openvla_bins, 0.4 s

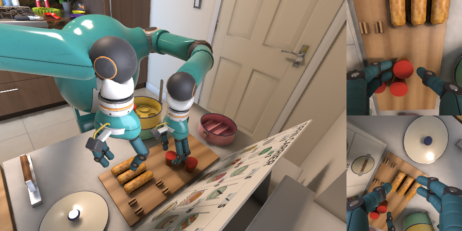R -121 105 417, -12 81 57, -97 -23 12, 45, tips 0 -32 145, 12 31 147, -12 31 146. L -6 119 580, -12 81 57, -59 -52 62, 45, tips 0 32 146, 12 -31 147, -12 -30 147. Camera 1283, 12 -81 -57

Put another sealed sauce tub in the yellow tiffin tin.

128 128 128 128 128 128 93 128 128 128 128 128 128 128 128 128 128 130 130 128 128 128 79 128 124 128 128 132 128 128 132 128
